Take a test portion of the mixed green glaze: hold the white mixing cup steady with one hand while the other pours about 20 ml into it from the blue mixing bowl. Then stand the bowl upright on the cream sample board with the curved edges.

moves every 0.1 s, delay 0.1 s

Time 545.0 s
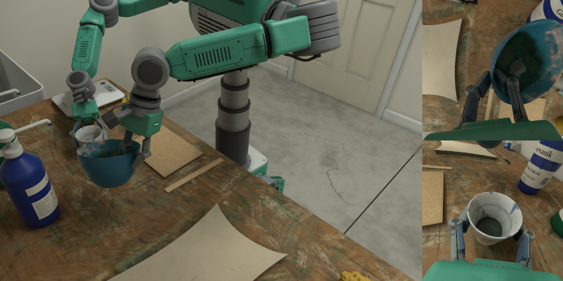C539 R413659446529540413405500469069e405601571 L463628386475595480412486545004e560566421

L546498467509489502500
L546499467509490502500
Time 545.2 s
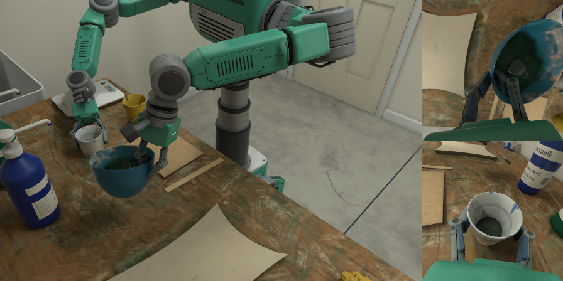C539 R413659446529540413405500469069e405602571 L473628379475595484409482537004e567568420

L546499468509490502500
L546499468509490502500
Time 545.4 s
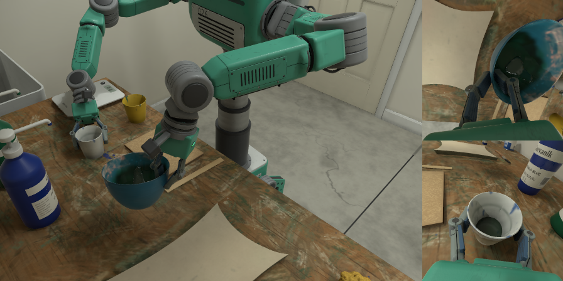C539 R413659446529540413405500469069e405602571 L482628372474596489407478529004e572571420

L545499468509490502500
L543504469509490502500
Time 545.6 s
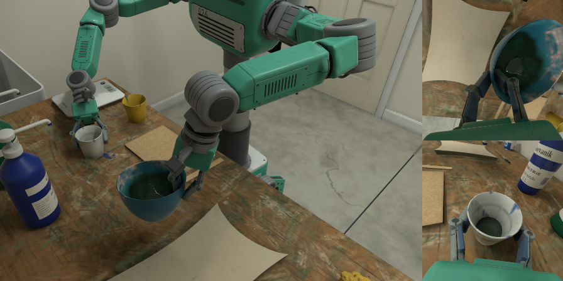C539 R413659446529540413405500469069e405602571 L492629365473596493405475520004e576573419

L540509471508491502500
L533517475506493501500
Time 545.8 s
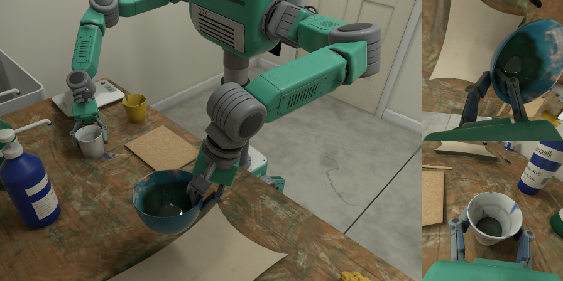C539 R413659446529540413405500469069e405602571 L498630359472596497405473514004e576574419

L524522480504495501500
L515524487502497500500
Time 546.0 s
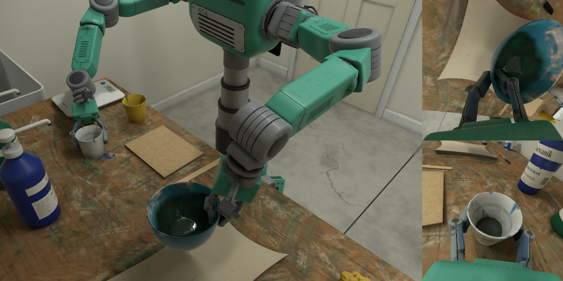C539 R413659446529540413405500469069e405602571 L507635352471596501404471506004e576579418

L510521492501498500500
L505512498
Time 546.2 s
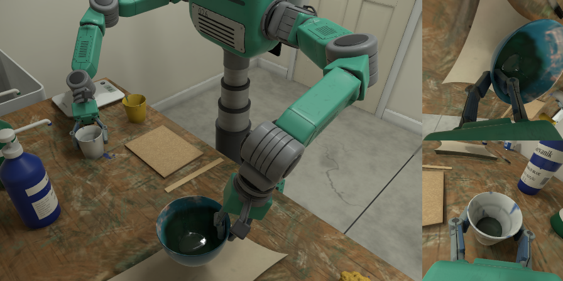C539 R413659446529540413405500469069e405602571 L509639350471596502404471504004e575580418

hold
hold
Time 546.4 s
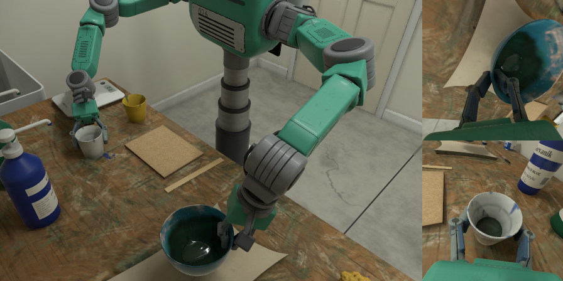C539 R413659446529540413405500469069e405602571 L510643348471596502404471503004e575582418

L500497502
hold
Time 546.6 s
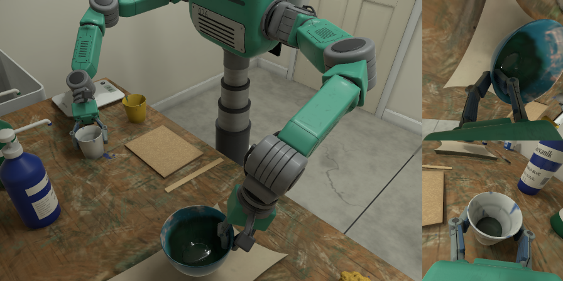C539 R413659446529540413405500469069e405602571 L510643348471596502404471503004e575582418

hold
hold
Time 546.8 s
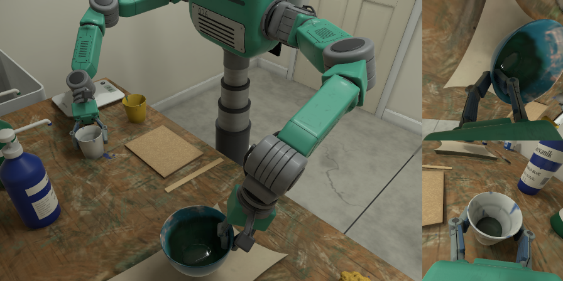C539 R413659446529540413405500469069e405602571 L510643348471596502404471503004e575582418

hold
L500497503
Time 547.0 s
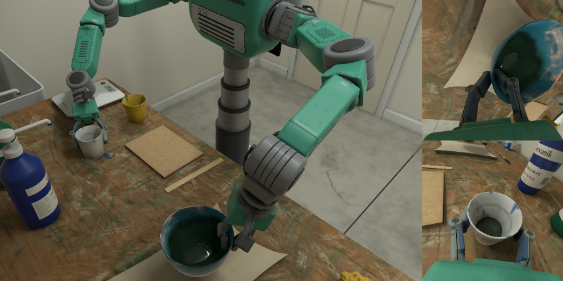C539 R413659446529540413405500469069e405602571 L510643348471596502404471503004e575582418

L500497504
hold
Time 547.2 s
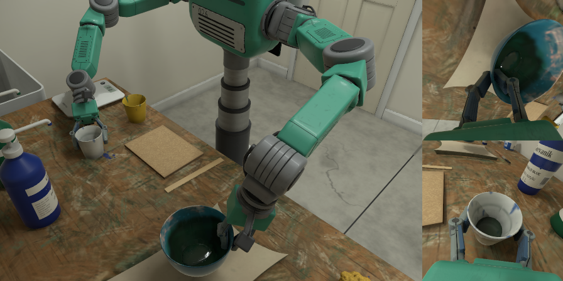C539 R413659446529540413405500469069e405602571 L510643348471596502404471503004e575582418

hold
hold
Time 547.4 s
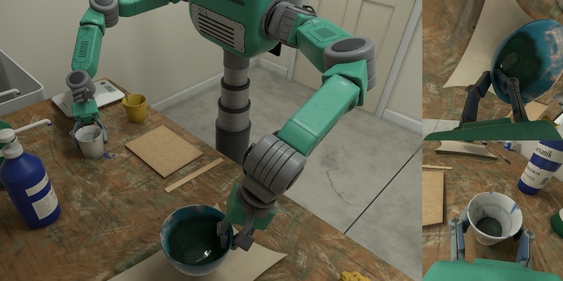C539 R413659446529540413405500469069e405602571 L510643349471596502404471503004e575582418

hold
hold
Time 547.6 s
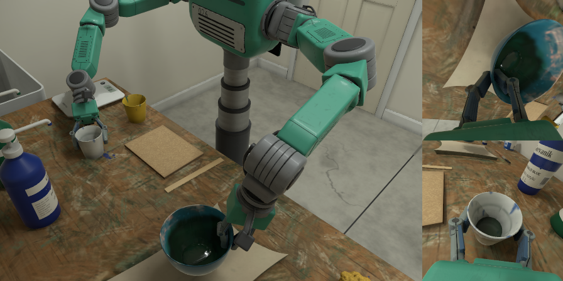C539 R413659446529540413405500469069e405602571 L510643349471596502404471503004e575582418

hold
hold
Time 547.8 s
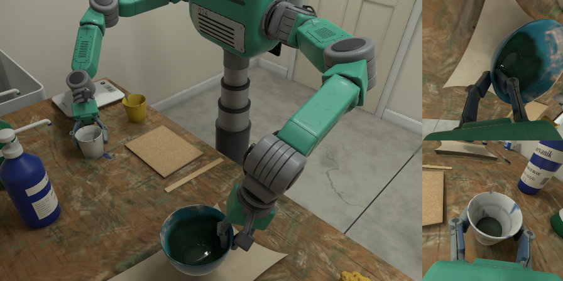C539 R413659446529540413405500469069e405602571 L510643349471596502404471503004e575582418

hold
hold
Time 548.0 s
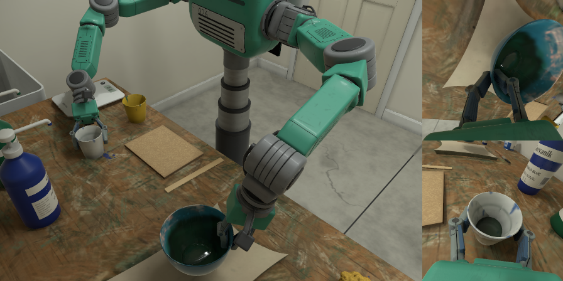C539 R413659446529540413405500469069e405602571 L510643349471596502404471503004e575582418

hold
hold
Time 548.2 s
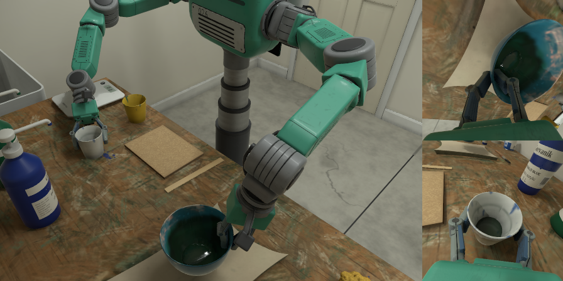C539 R413659446529540413405500469069e405602571 L510643349471596502404471503004e575582418

hold
hold
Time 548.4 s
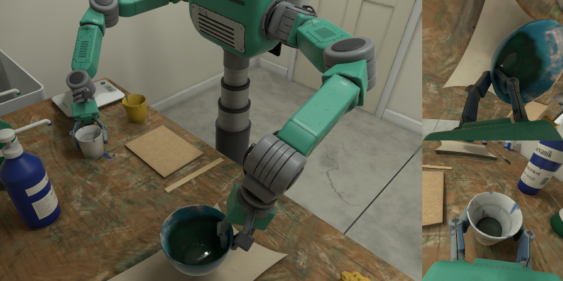C539 R413659446529540413405500469069e405602571 L510643349471596502404471503004e575582418

hold
hold
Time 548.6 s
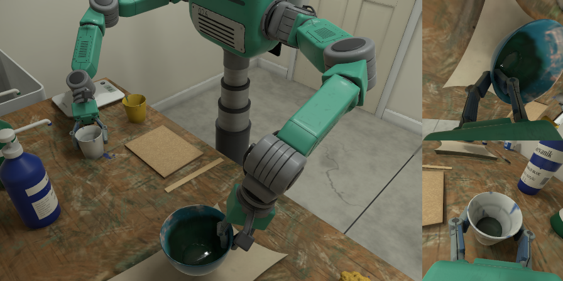C539 R413659446529540413405500469069e405602571 L510643349471596502404471503004e575582418

hold
hold
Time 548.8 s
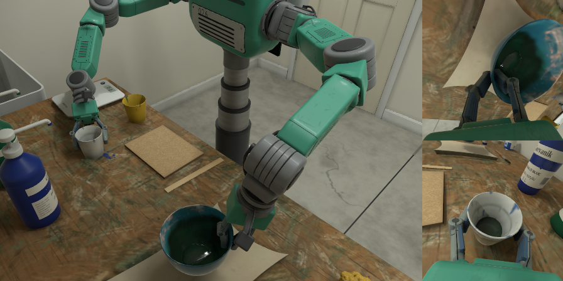C539 R413659446529540413405500469069e405602571 L510643349471596502404471503004e575582418

hold
hold
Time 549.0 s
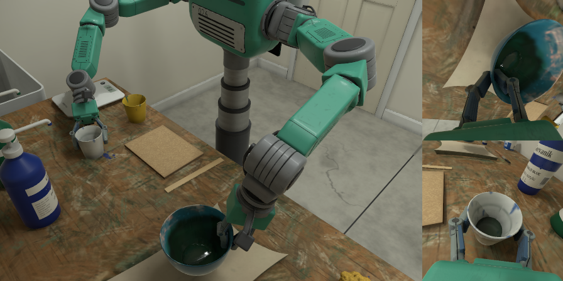C539 R413659446529540413405500469069e405602571 L510643349471596502404471503004e575582418

hold
hold
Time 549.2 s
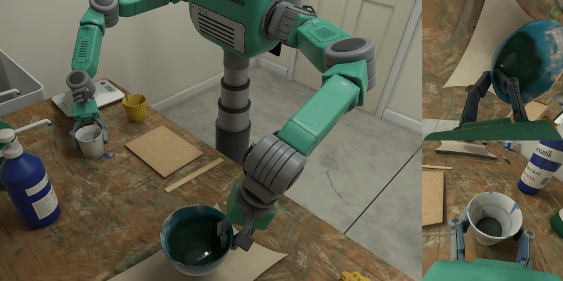C539 R413659446529540413405500469069e405602571 L510643349471596502404471503004e575582418

hold
hold
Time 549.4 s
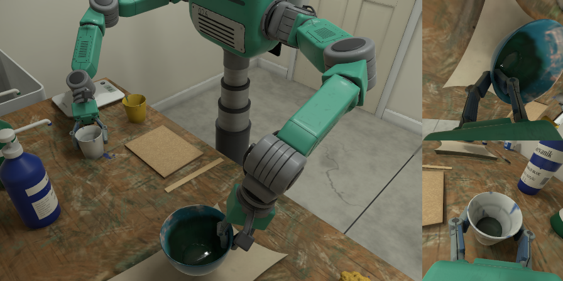C539 R413659446529540413405500469069e405602571 L510643349471596502404471503004e575582418

hold
hold
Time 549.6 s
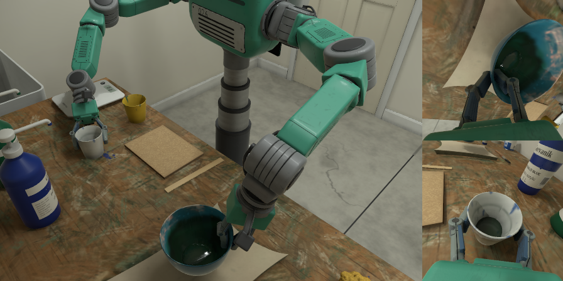C539 R413659446529540413405500469069e405602571 L510643349471596502404471503004e575582418

hold
hold
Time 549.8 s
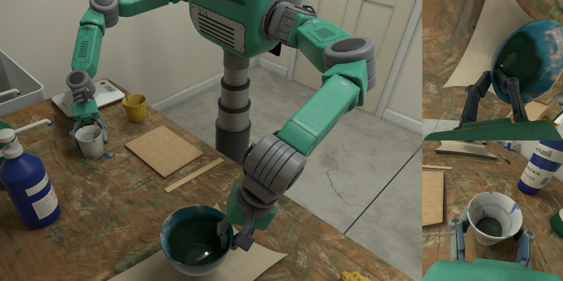C539 R413659446529540413405500469069e405602571 L510643349471596502404471503004e575582418

hold
hold
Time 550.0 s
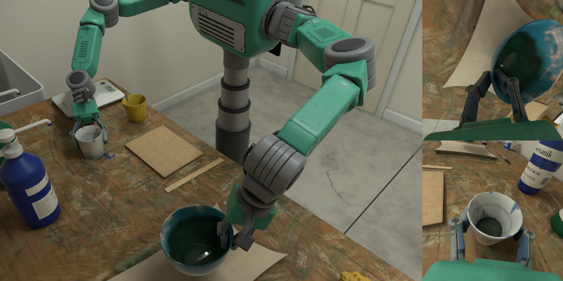C539 R413659446529540413405500469069e405602571 L510643349471596502404471503004e575582418

hold
hold
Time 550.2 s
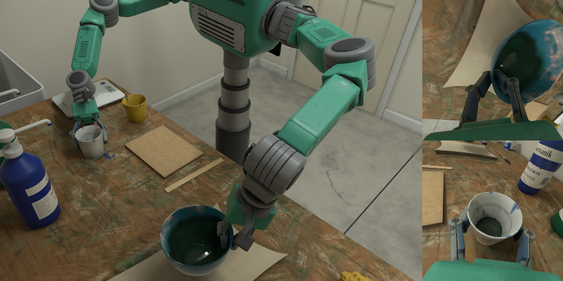C539 R413659446529540413405500469069e405602571 L510643349471596502404471503004e575582418

hold
hold
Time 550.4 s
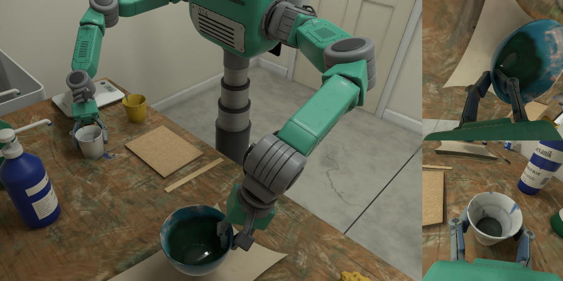C539 R413659446529540413405500469069e405602571 L510643349471596502404471503004e575582418

hold
hold
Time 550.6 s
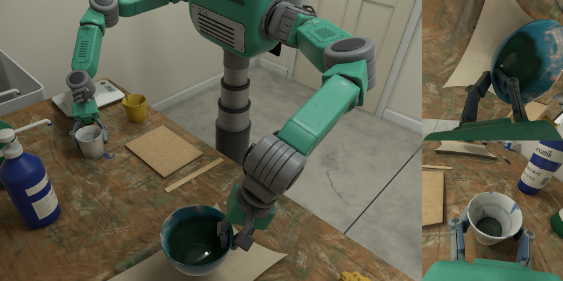C539 R413659446529540413405500469069e405602571 L510643349471596502404471503004e575582418

hold
hold
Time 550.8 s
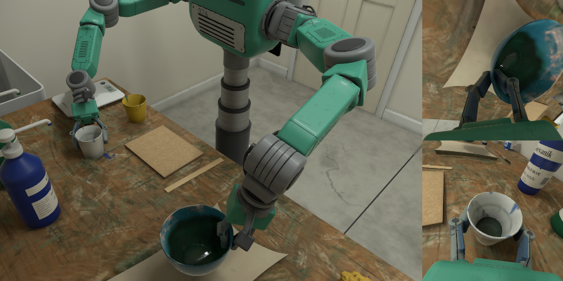C539 R413659446529540413405500469069e405602571 L510643349471596502404471503004e575582418

hold
hold
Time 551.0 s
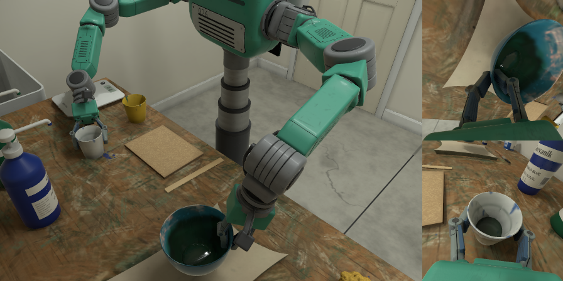C539 R413659446529540413405500469069e405602571 L510643349471596502404471503004e575582418

hold
hold
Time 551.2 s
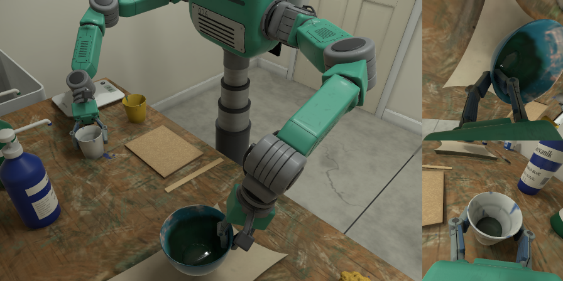C539 R413659446529540413405500469069e405602571 L510643349471596502404471503004e575582418

hold
hold
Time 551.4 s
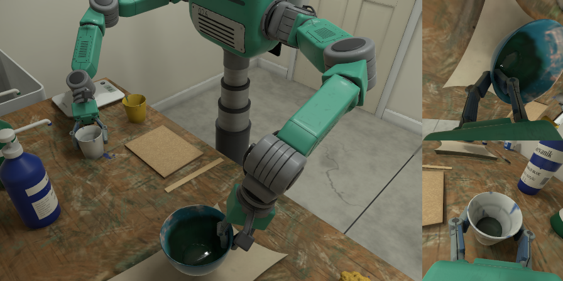C539 R413659446529540413405500469069e405602571 L510643349471596502404471503004e575582418

hold
hold
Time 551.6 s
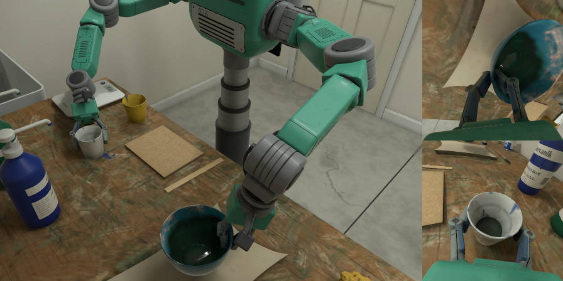C539 R413659446529540413405500469069e405602571 L510643349471596502404471503004e575582418

hold
hold
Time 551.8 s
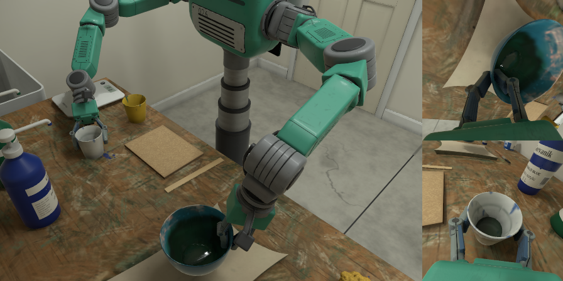C539 R413659446529540413405500469069e405602571 L510643349471596502404471503004e575582418

hold
hold
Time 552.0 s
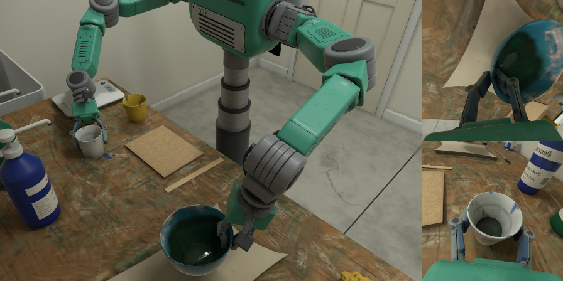C539 R413659446529540413405500469069e405602571 L510643349471596502404471503004e575582418

hold
hold
